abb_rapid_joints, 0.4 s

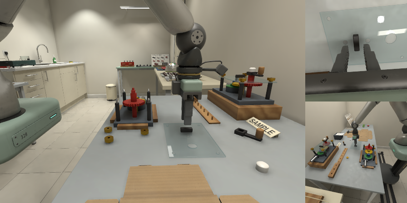R joints 4 39 9 99 -8 43 12, 576 27 848, 0 0 -100, -5 -100 0, 28. Torso joints 491. Base. Camera 451 -409 1029, 5 96 -28, 100 -6 -1
MoveAbsJ [4.0,39.3,9.2,98.9,-8.3,42.6,12.3], vmax, fine, tool0;
g_MoveTo 27.8;
Set_torso [491.5];
Set_base [0.0,0.0,0.0];

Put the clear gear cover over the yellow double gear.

MoveAbsJ [3.8,39.8,9.0,99.0,-8.4,42.1,12.6], vmax, fine, tool0;
